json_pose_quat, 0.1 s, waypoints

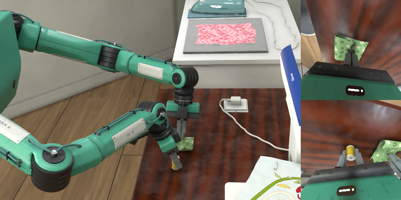R 703 -67 21, 32 12 -94, -34 94 0, 26. L 706 79 27, -8 -27 -96, 100 3 -9, 2. Camera 848 -1394 949, -14 88 -46, 99 13 -7
{"right": {"position": [0.703, -0.067, 0.021], "rotation": [0.171, -0.170, 0.970, 0.032], "gripper": 0.026}, "left": {"position": [0.706, 0.079, 0.027], "rotation": [0.064, 0.687, 0.713, -0.127], "gripper": 0.002}}

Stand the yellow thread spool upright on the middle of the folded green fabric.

{"right": {"position": [0.704, -0.067, 0.022], "rotation": [0.167, -0.167, 0.971, 0.031], "gripper": 0.018}, "left": {"position": [0.705, 0.079, 0.033], "rotation": [0.064, 0.687, 0.713, -0.125], "gripper": 0.000}}
